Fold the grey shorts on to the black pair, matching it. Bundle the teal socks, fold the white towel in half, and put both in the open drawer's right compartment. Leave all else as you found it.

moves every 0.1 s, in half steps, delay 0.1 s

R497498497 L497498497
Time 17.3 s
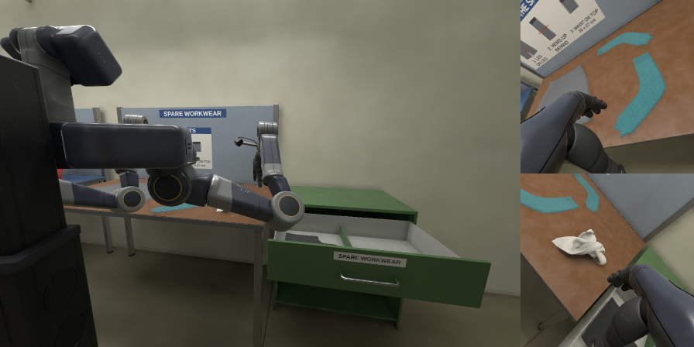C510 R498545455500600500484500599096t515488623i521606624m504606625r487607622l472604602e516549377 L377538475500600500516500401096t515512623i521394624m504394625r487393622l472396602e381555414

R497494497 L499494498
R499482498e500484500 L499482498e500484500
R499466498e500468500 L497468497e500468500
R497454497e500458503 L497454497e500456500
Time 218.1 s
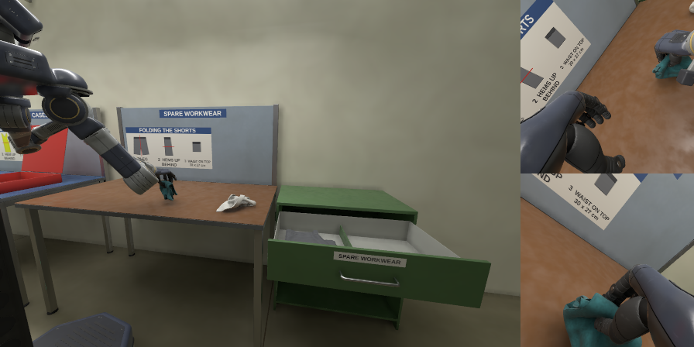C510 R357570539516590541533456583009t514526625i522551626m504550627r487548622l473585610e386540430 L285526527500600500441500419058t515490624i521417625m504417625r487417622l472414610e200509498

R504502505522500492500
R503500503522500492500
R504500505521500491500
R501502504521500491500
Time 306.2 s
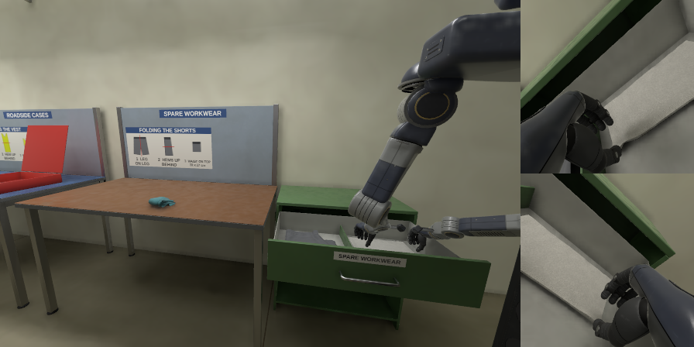C510 R692623471504597522511478597031t515523624i521570625m504570625r488570622l472572609e713554364 L636623480503597522479522405032t515476624i521430625m504430625r488429622l472428609e579548392

R501422514490498500500 L504422515490500500500
R501432514493498501500 L504430515491500502500
R502446512494500502500 L504444512493500501500
R501466507 L502466506
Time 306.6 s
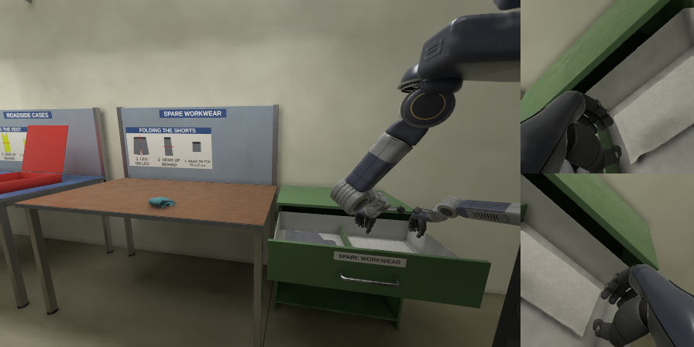C510 R692610473503599516510483598031t515523624i521570625m504570625r488570622l472572609e713554365 L637610483502599516479516404032t515476624i521430625m504430625r488429622l472428609e572544399

R500486500
hold
hold
hold
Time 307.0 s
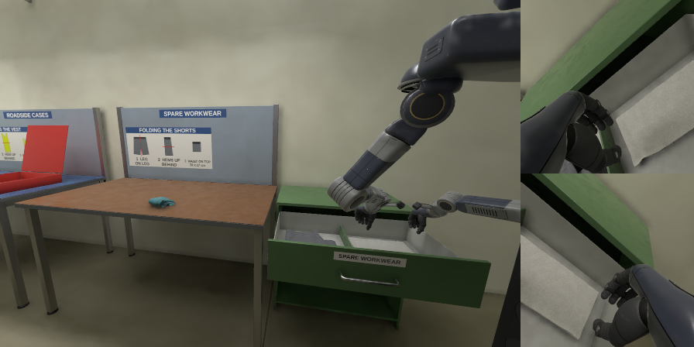C510 R692607474502599515510484598031t515523624i521570625m504570625r488570622l472572609e714554366 L637607483502599515479515403032t515476624i521430625m504430625r488429622l472428609e570542402

hold
L502498499
R503500500
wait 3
Le506504492
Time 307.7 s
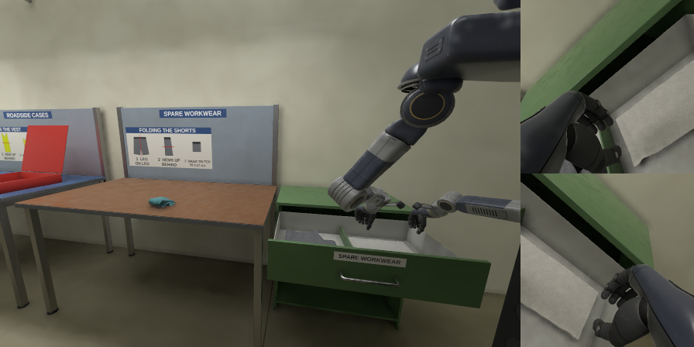C510 R692607474502599515510484598031t515523624i521570625m504570625r488570622l472572609e714554366 L637607483502599515479515403032t515476624i521430625m504430625r488429622l472428609e570542402

Le518516475
Le528524462
Le534526459
R500490497t500493500i500508500m500508500r500508500l500508500 L500492497503502500500t500507500i500493500m500493500r500493500l500492500e528518464
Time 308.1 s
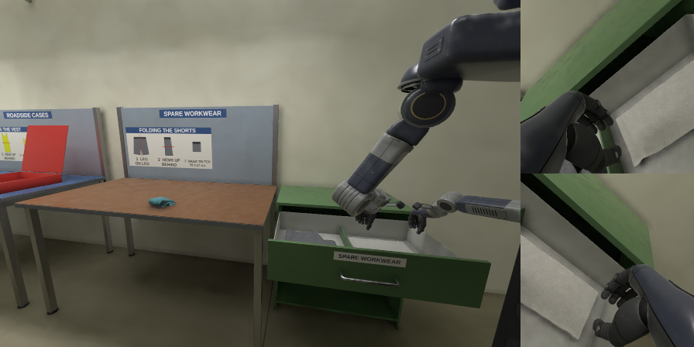C510 R692607474502599515510484598031t515523624i521570625m504570625r488570622l472572609e714554366 L637607483502599515479515403032t515476624i521430625m504430625r488429622l472428609e574545397

R500472497502500499500t500490500i500511500m500510500r500511500l501509500 L497474497504502499500t500516500i500484500m500484500r500484500l500484500e504506479
R503450497504500499500l500508500 L492452496506502498500t500519500i500481500m500482500r500482500l501483500e482494491
R506432495504498499500l500504500 L488434494509504498500t500514500m500487500r500487500
R512424493506498501500 L486428496510506497500
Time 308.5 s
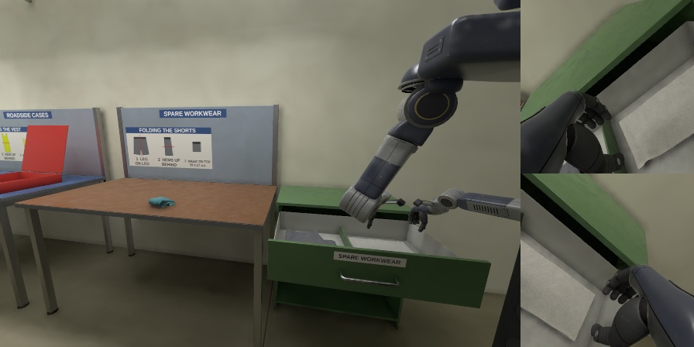C510 R693601474503599517510483598049t515515624i521579625m504579625r488580622l473581609e713554365 L636601483503598518478518404060t515490624i521415625m504416625r488415622l472413609e575547391

R515430490506500501500 L483438495512506496500l500498500
R518442490506500501500 L482450497513506494500
R522450492504502499500 L479462499515506496500l500499500
R528456490504502499500 L476468499516506495500
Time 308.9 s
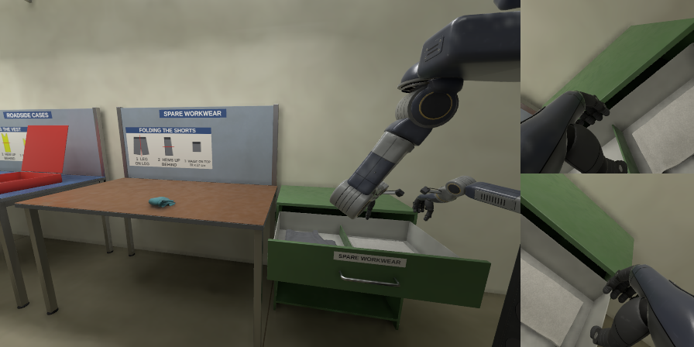C510 R696585473502598522510478597052t515514624i521580625m504580625r488581622l472583610e711554361 L632586483508596528474529408073t515497624i521410625m504410625r488409622l473409609e565541388

R537458488504502499500 L473470499516506495500
R545460486504502499500 L472472500516506495500
R549462484504502499500 L467474501516508492500
R557464485506502501500 L464476501516508492500
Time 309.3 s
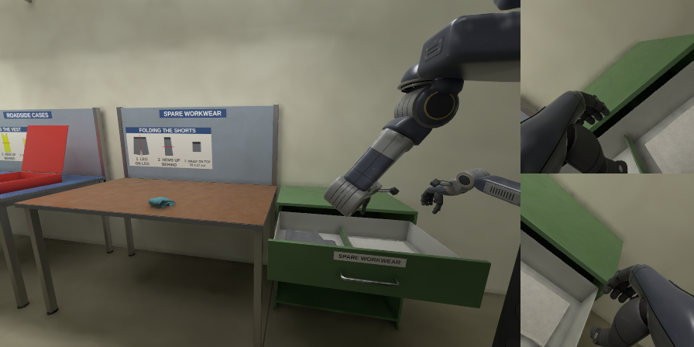C510 R705576470504597525511475596052t515514624i521580625m504580625r488581622l472583610e708554357 L626580484514591539471542414073t515497624i521410625m504410625r488409622l473408608e559537381

R565466481506502501500 L463478502516506495500
R572468480504502499500 L461480503516506495500
R579472480504502499500 L457482501516506495500
R574476481504502499500 L462488500513508494500
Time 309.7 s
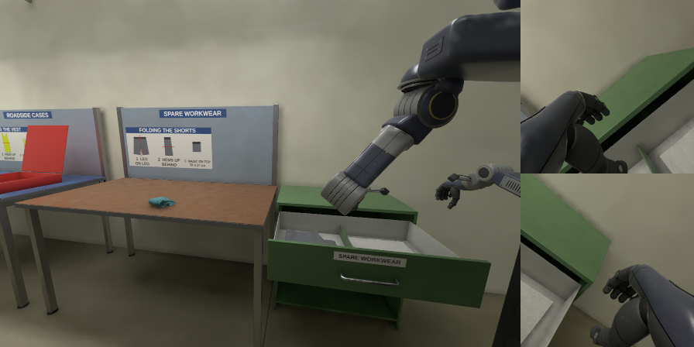C510 R719568467504596528512471595052t515514624i521580625m504580625r488581622l472583610e705553355 L618575485521584550469554421073t515497624i521410625m504410625r488409622l473408608e556533375

R559484483 L472494500509508495500
R547490488503500500500 L476494502509504495500
R542490489 L474494503510500497500e495492494
R541490487502502499500 L476492502509500498500e486484501
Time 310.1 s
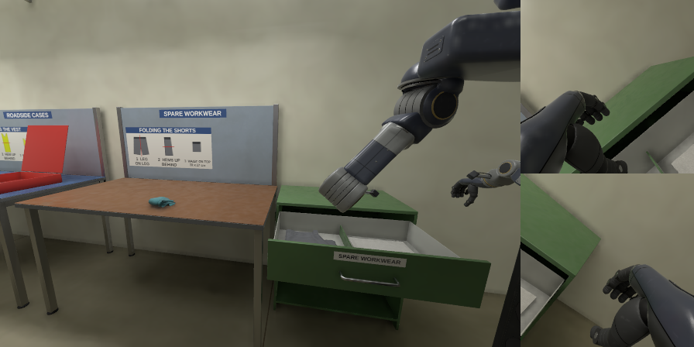C510 R731565464504595530513469594052t515514624i521580625m504580625r488581622l472583610e704553356 L612574486525580554468560427073t515497624i521410625m504410625r488409622l473408608e554532372

R561492484503502497500 L463494505513502497500e472474507
R586492479504502499500 L453496505515506496500e470468511
R586492479 L456496503512506496500e476472512
R567496481503500500500 L466498502509504495500
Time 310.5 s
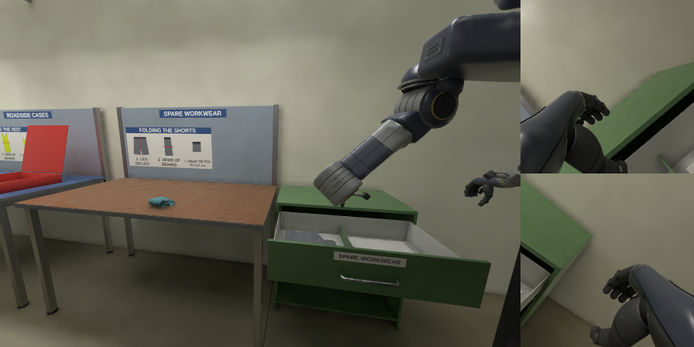C510 R747563460506594533514467593052t515514624i521580625m504580625r488581622l472583610e705553360 L603572487529573561468568434073t515497624i521410625m504410625r488409622l473408608e548525374

R540500488503500500500 L483500501506502498500
L494498499
hold
hold
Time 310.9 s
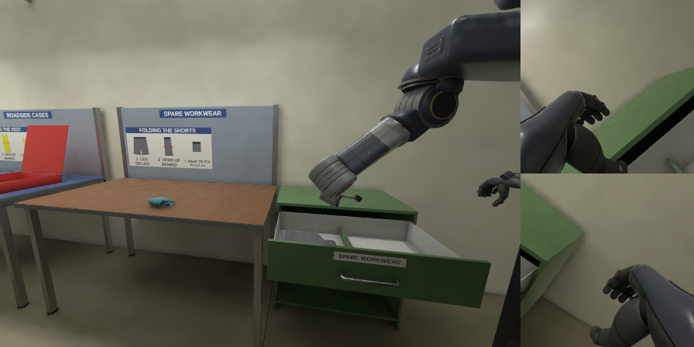C510 R754563459505594534514466593052t515514624i521580625m504580625r488581622l472583610e706554362 L599572488531571563468571437073t515497624i521410625m504410625r488409622l473408608e547524375

hold
hold
hold
L503498497
hold
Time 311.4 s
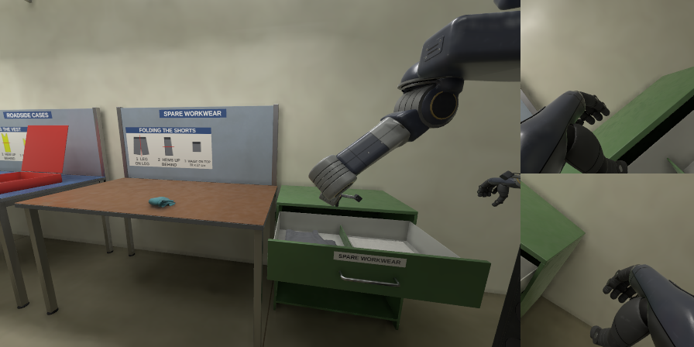C510 R754563459505594534514466593052t515514624i521580625m504580625r488581622l472583610e706554362 L599572488531571563468571437073t515497624i521410625m504410625r488409622l473408608e547524375

hold
hold
B500502500
B500505500
R500498497 B499509500
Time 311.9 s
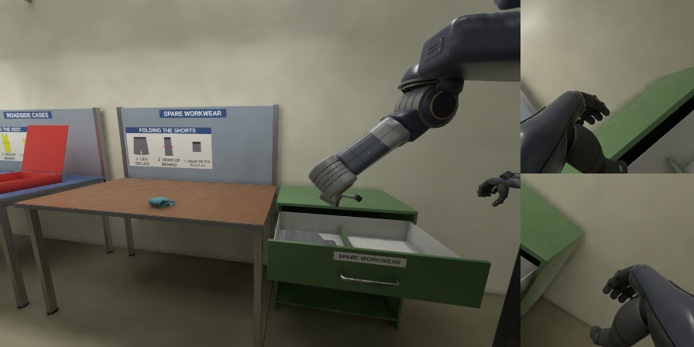C510 R754563459505594534514466593052t515514624i521580625m504580625r488581622l472583610e705554362 L599572488531571563468571437073t515497624i521410625m504410625r488409622l473408608e546524375

B499514500
B498519500
B498523500
B498526500
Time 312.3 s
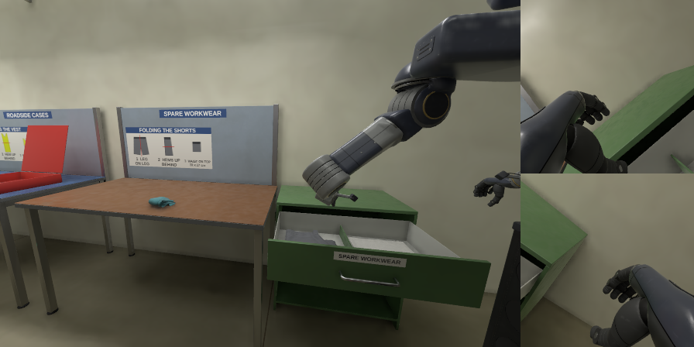C510 R748563459505594534514466593052t515514624i521580625m504580625r488581622l472583610e700554362 L594572488531571563468571437073t515497624i521410625m504410625r488409622l473408608e541524375

B498530501
B497535501
B496539500
B496542500
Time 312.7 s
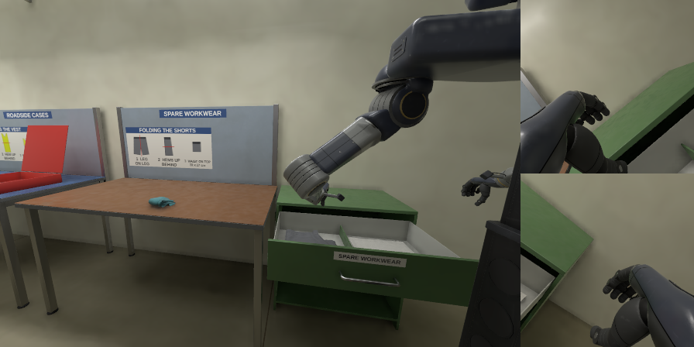C510 R735563460505594534514466593052t515514624i521580625m504580625r488581622l472583610e687554363 L580572489531571563468571437073t515497624i521410625m504410625r488409622l473408608e528524376

B496545500
B496549501
B496552501
B496554500
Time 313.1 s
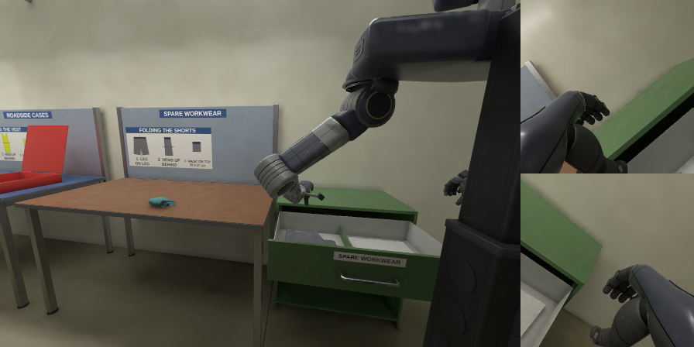C510 R711563462505594534514466593052t515514624i521580625m504580625r488581622l472583610e661554365 L557572491531571563468571437073t515497624i521410625m504410625r488409622l473408608e502524378

B495557500
B495560501
B495562501
B495563500
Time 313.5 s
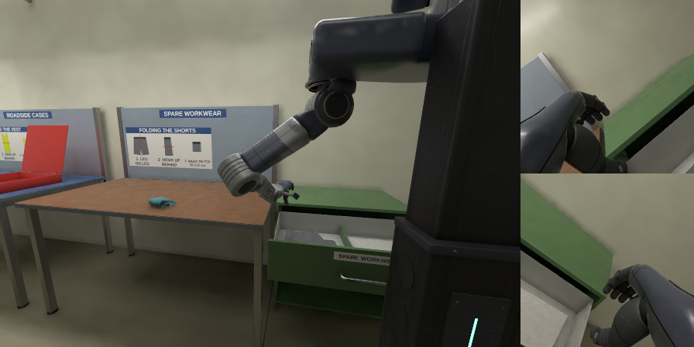C510 R685563464505594534513466593052t515514624i521580625m504580625r488581622l472583610e634554367 L531572493531571563468571437073t515497624i521410625m504410625r488409622l473408608e475524380

B494565500
B494567501
B494568501
B494569501
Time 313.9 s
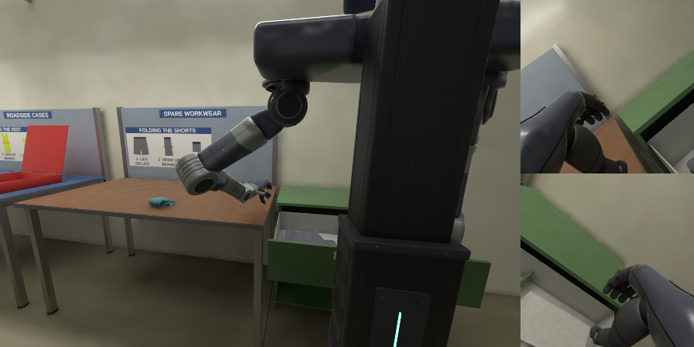C510 R660563466505594534513466593052t515514624i521580625m504580625r488581622l472583610e612554369 L505572495531571563468571437073t515497624i521410625m504410625r488409622l473408608e453524381

B494569500
B495569500
B495569501
B494569501
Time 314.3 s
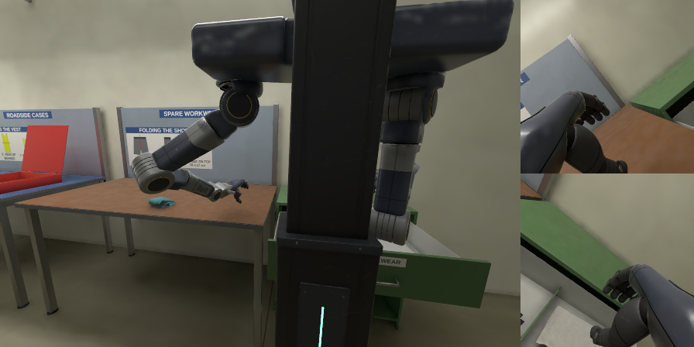C510 R625563469505594534513466593052t515514624i521580625m504580625r488581622l472583610e573554372 L470572497531571564469571437073t515497624i521410625m504410625r488409622l473408608e414524384

B494569501
B494568500
B494566500
B494564501
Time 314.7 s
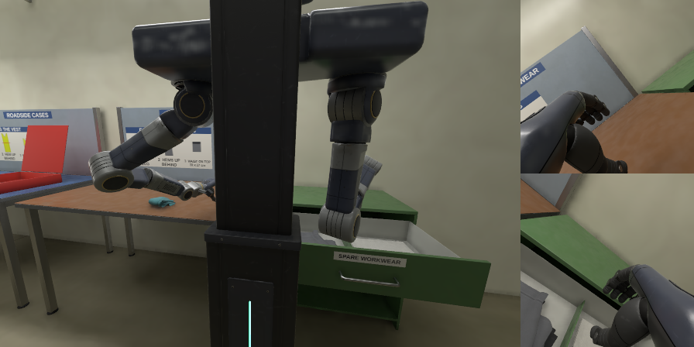C510 R597563471505594534513466593052t515514624i521580625m504580625r488581622l472583610e550554374 L443572499531571564469571437073t515497624i521410625m504410625r488409622l473408608e391524385

B495563501
B495561500
B495559500
B495557501
